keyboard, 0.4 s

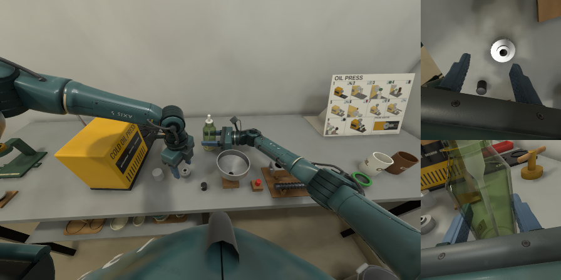R -21 429 477, -97 17 17, 17 0 99, 57. L -101 419 305, -1 100 0, 46 1 89, 60. Base. Head 3 43. Camera 489, 0 68 74, 100 0 0

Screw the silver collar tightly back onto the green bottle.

R> x10 L> d1 w17
